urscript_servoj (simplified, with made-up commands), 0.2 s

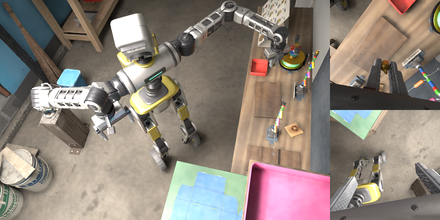R joints -3 131 39 107 -39 103 -141, 298 -271 564, 0 0 -100, 0 -100 0, 110. L joints 81 99 -87 87 -88 83 148, 302 598 255, 1 0 -100, 35 94 1, 15. Torso joints 474. Base. Camera 863 -241 1388, -52 16 -84, 55 82 -19
right: servoj([-0.0516, 2.2913, 0.6853, 1.8659, -0.6812, 1.7969, -2.4547])
right: rq_move(0)
left: servoj([1.4060, 1.7281, -1.5147, 1.5242, -1.5418, 1.4563, 2.5763])
left: rq_move(220)
set_torso([0.474])
set_base([0.000, 0.000, 0.0000])

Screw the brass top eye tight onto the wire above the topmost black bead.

right: servoj([-0.0521, 2.2920, 0.6854, 1.8647, -0.6809, 1.7972, -2.4551])
left: servoj([1.4200, 1.6711, -1.4704, 1.5293, -1.5387, 1.5049, 2.4905])
left: rq_move(233)
set_base([0.000, 0.000, -0.0002])
